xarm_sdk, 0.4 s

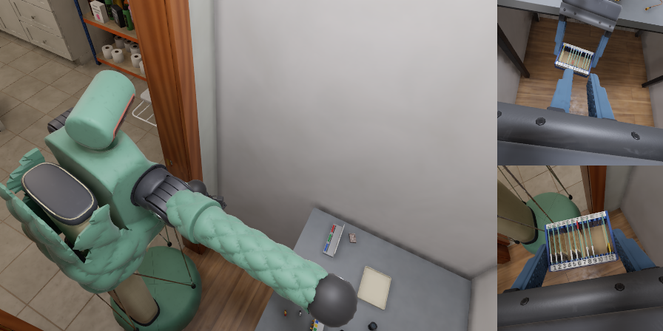R 257 -435 829, 7 69 -72, 99 -10 0, 82. L 251 -332 943, 1 -76 -64, -100 -2 0, 20. Camera -256 -713 2183, 53 32 -79, 58 -81 6
right.set_servo_cartesian([257.4, -435.4, 829.4, 180.0, -44.2, 84.1])
right.set_gripper_position(630)
left.set_servo_cartesian([250.7, -331.6, 942.6, -179.7, -49.9, -89.3])
left.set_gripper_position(155)

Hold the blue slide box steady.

right.set_servo_cartesian([270.5, -480.8, 845.8, 180.2, -44.3, 65.9])
right.set_gripper_position(553)
left.set_servo_cartesian([250.3, -331.9, 943.3, -179.8, -49.8, -89.3])
